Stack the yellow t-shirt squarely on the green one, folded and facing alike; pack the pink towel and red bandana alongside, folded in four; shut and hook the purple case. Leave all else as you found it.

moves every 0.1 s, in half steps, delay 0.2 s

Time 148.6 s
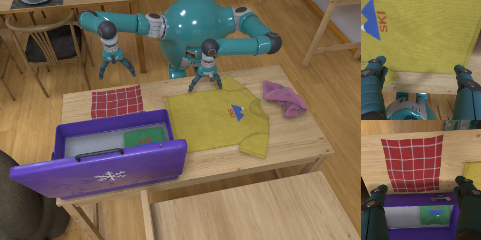C552 R431721489500600499597500523126t500425646i512574647m488574647e392689548 L534741489501600501403501478126t500575645i512426647m488426647e604692511

R502504501499496497500e498508499
R502506501e496514499
R502508501499496497500e498510499
R502508501501494498500e498508499
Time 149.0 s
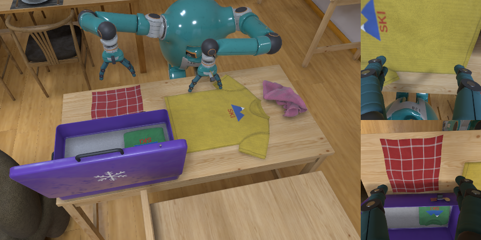C552 R431722489501600499597499525126t500425646i512574647m488574647e392690548 L534741489501600501403501478126t500575645i512426647m488426647e604692511

R502510501501494496500e496514500
R504510500500494496500e496514499
R505512498500492496500e496516499
R504514500500492496500e497518497
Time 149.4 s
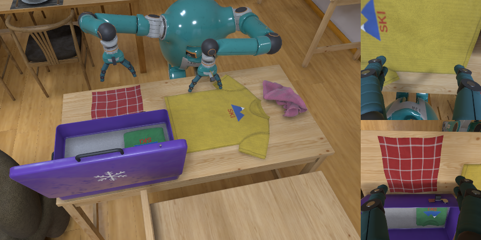C552 R432723489503600499596497528126t500425646i512574647m488574647e391692548 L534741489501600501403501478126t500575645i512426647m488426647e604692511

R507514498500492496500e497516497
R509514499500490496500e498518493
R510516497500490496500e498518493
R512516496500488494500e498520493
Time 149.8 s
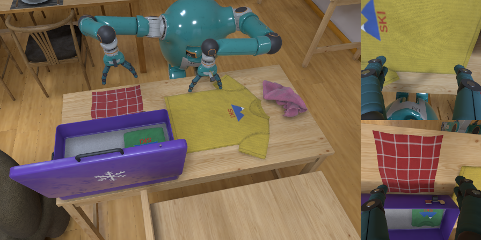C552 R433726489507600499594494534126t500425646i512574647m488574647e391696547 L534741489501600501403501478126t500575645i512426647m488426647e604692511

R514516497500488494500e499520491
R517518496500486494500e501520487
R519516494498486493500e501520487
R520518493498484493500e501522485
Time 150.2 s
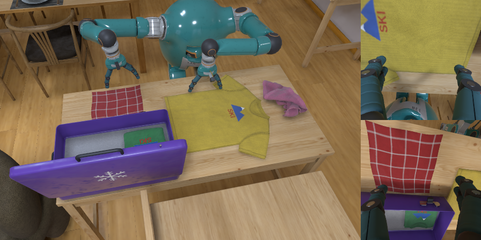C552 R436730488510599500590490541126t500425646i512574647m488574647e390700545 L534741489501600501403501478126t500575645i512426647m488426647e604692511

R522518493500484494500e503522482
R526518493501484492500e503524480
R528516494499482491500e503526480
R531516492498480493500e507520475
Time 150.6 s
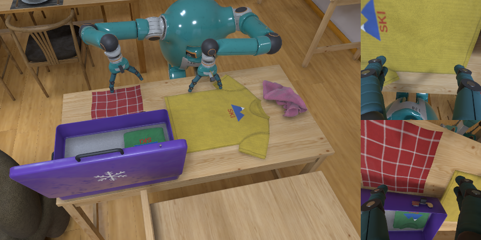C552 R440733487515599501585486552126t500425646i512574647m488574647e391704542 L534741489501600501403501478126t500575645i512426647m488426647e604692511

R533514491498480495500e507518475
R535514492498480493500e507520475
R538512491498478493500e511516470
R540512492498478495500e512516468
